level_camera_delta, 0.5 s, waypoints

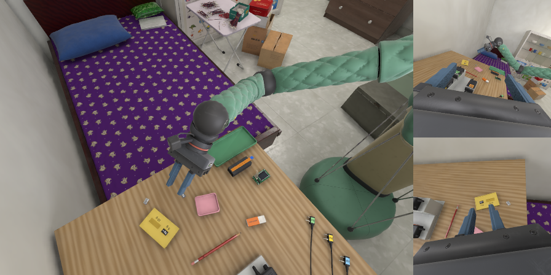R -86 535 182, -45 66 -60, -79 1 61, 30. L 330 416 -208, -71 7 70, 69 -8 72, 110. Camera 706, -1 85 53, 100 1 0

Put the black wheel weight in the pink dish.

R486508470505497498500 L500500500500500500500
